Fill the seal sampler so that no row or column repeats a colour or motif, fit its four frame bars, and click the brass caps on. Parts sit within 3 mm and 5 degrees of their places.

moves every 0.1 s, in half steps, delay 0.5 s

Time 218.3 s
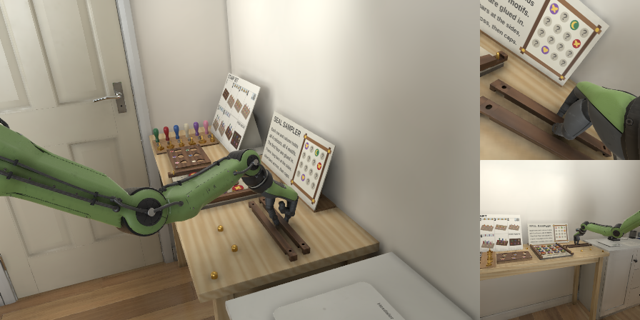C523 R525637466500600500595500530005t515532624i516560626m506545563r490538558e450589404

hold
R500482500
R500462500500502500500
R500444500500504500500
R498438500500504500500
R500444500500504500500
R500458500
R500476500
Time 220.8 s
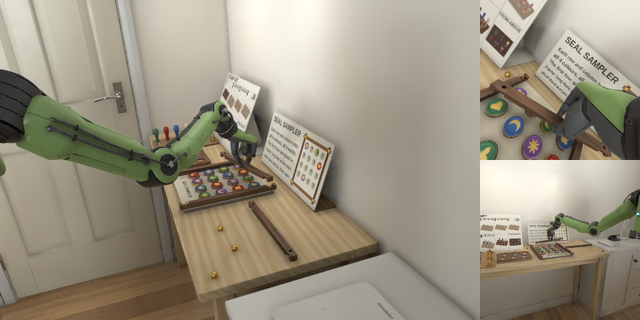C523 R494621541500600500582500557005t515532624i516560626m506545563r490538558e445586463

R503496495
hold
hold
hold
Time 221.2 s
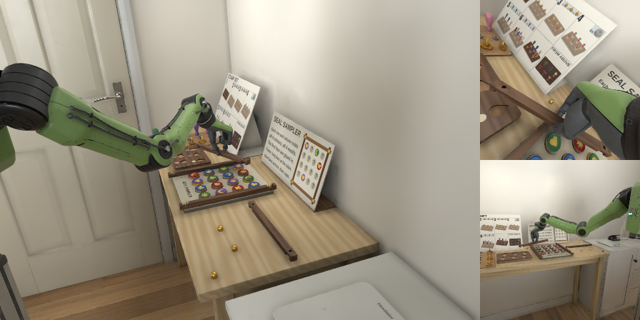C523 R477621565500600500574500567005t515532624i516560626m506545563r490538558e440586478

hold
R516498487500506500500 B500500500
R534500475500514500500
R550502465500522500500
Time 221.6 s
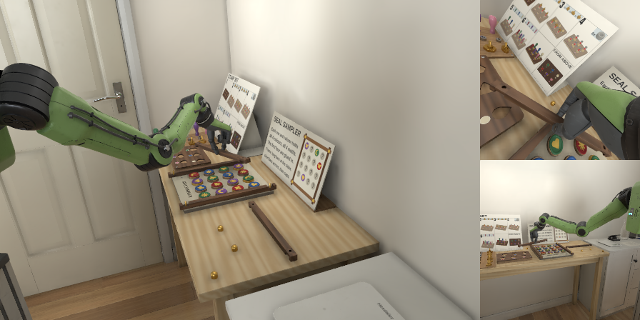C523 R478620564500600500575500567005t515532624i516560626m506545563r490538558e440586477

R563502457500526500500
R571502449500530500500
R575504446500532500500
R573502448500532500500
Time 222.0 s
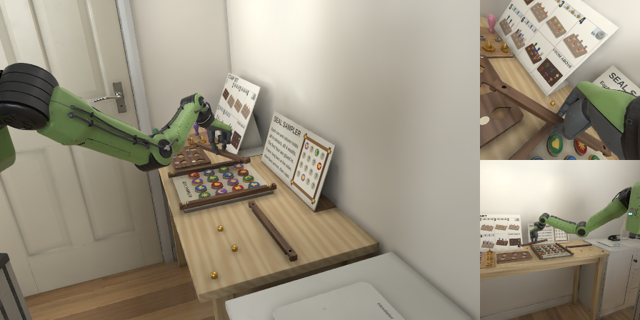C523 R480620562500600500577500564005t515532624i516560626m506545563r490538558e442586476

R567502449500530500500
R557500458500524500500
R542502467500518500500
R523506481
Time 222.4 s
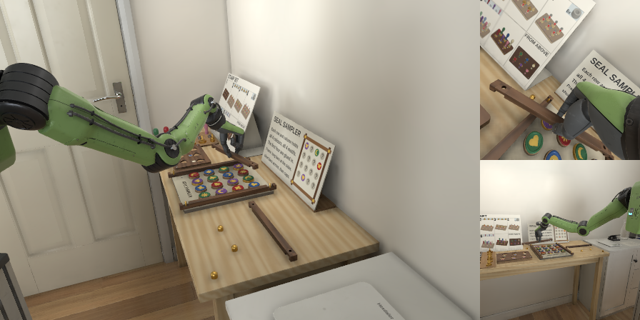C523 R494621553500600500588500547005t515532624i516560626m506545563r490538558e449584471

R507512493
R500512498500498498500
R500510500
R500506500
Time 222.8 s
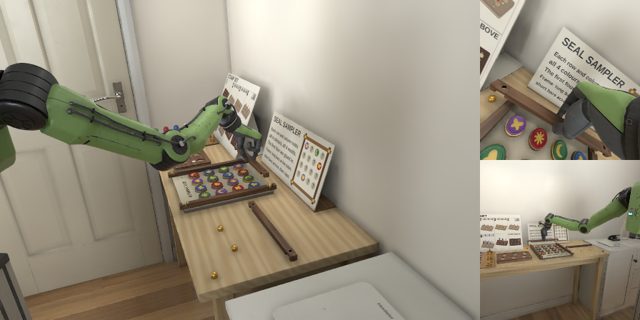C523 R508622544500600500596500528005t515532624i516560626m506545563r490538558e454581469

hold
R498500500500500500500
hold
hold
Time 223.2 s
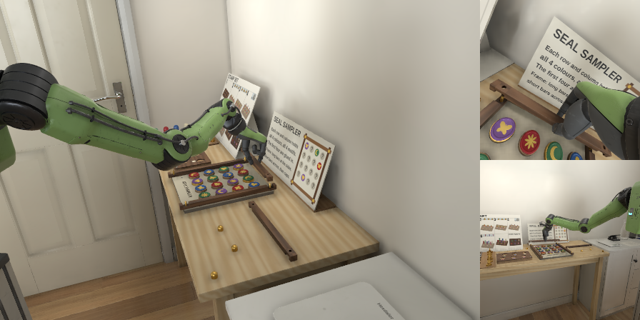C523 R510624542500600500596500526005t515532624i516560626m506545563r490538558e454582468

R500500500
R500502500
R500508500498498500500
R502516500498496500500
R502514500
R500512500
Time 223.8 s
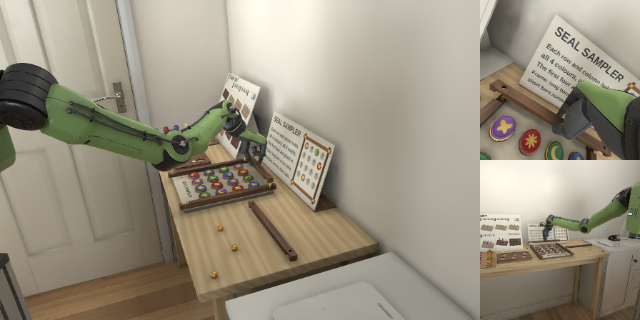C523 R510625542500600500596500526005t515532624i516560626m506545563r490538558e454582468

R500510500
R500510500
R500510500
R500510500
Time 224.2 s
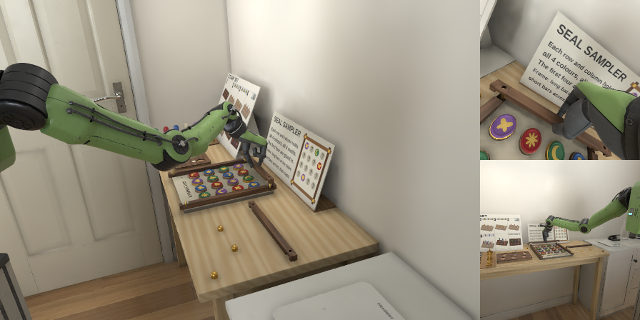C523 R510627542500600499596500528005t515532624i516560626m506545563r490538558e453582468

R498506500500500500500
hold
hold
hold
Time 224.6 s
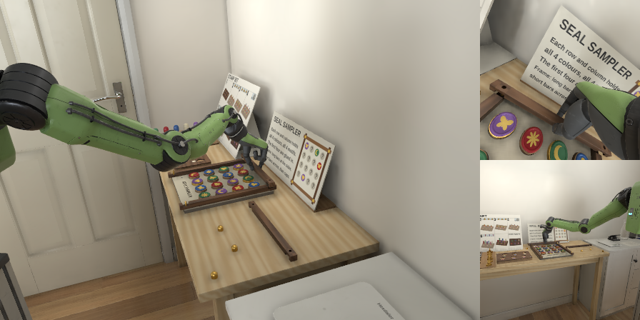C523 R510630542500600500596501528005t515532624i516560626m506545563r490538558e453582468

R498498500502502500500
R495498503
R495500503502500500500
R496506501
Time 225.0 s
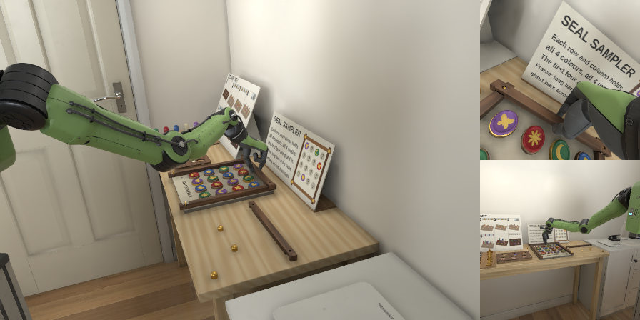C523 R510631542499600500596501528005t515532624i516560626m506545563r490538558e453583468

R496508501
R498510502
R498510502
R500508500
hold
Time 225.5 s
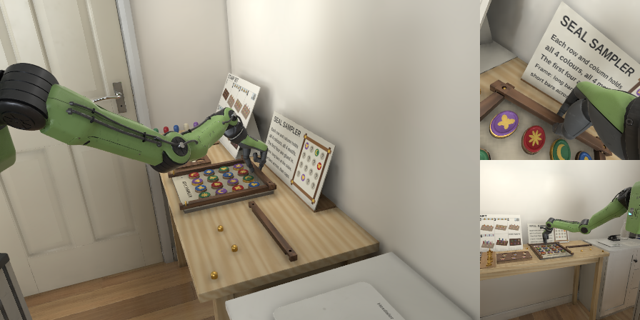C523 R510631542500600501596500528004t514533624i515560626m506545563r490538558e453583468

R498502500500500500500
hold
hold
Rt501509497i502491497
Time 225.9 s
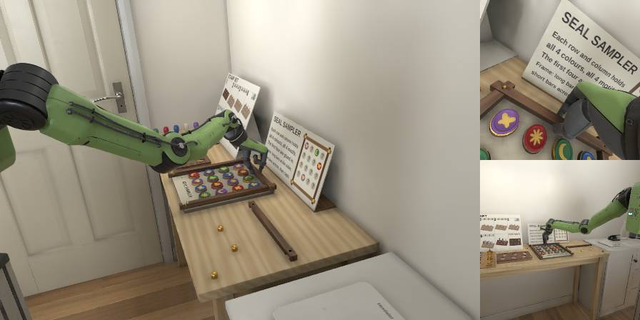C523 R510633542499600501596500528004t514533624i515560626m506545563r490538558e453583468

Rt500499500i500499500
Rt500498500i500501500
Rt500497500i499502500
Rt500496500i499503499
Rt500495500i499506499m500500502r500501502
Rt501497500i500505499m500499505r500501504
Rt501499500i500502500m500499504r500502506
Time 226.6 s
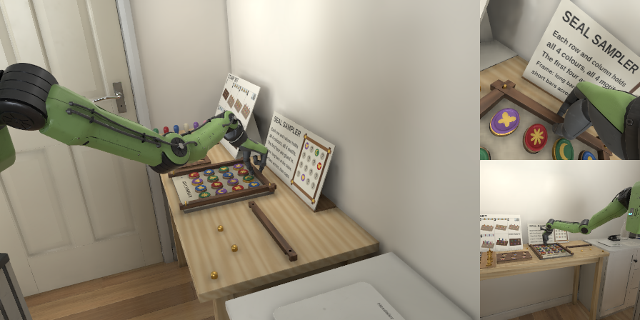C523 R510633542499600501596500528006t514532624i515562626m506545563r490538558e453584468

R500488502500502500500m500499507
R498470502500504500500m500501504r500501504
R481458508500500500500m500501504
R453458520500490500500m500500502
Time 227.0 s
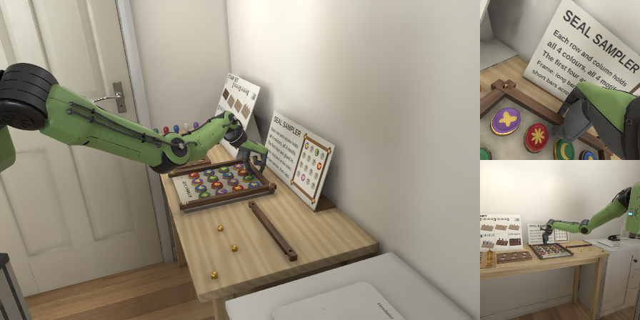C523 R510634542499600501596500528013t514527624i515566625m506545564r490538559e452584468

R430470529498480500500m500500502
R415484536498474500500m500500502
R412496536500470500500
R412502538500466500500
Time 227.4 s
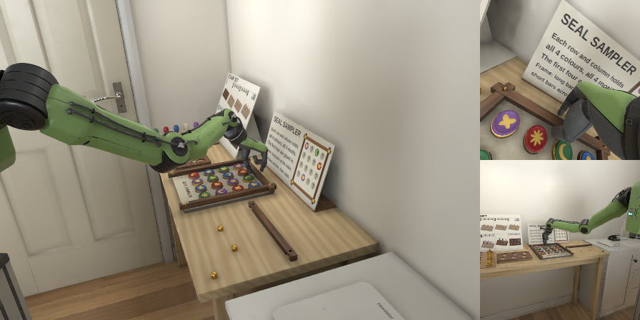C523 R509630543499600501596500527014t515527624i515567626m507544571r490540565e453583468

R416504538500466500500
R421506534500470500500
R433508530500474500500
R450506523500480500500
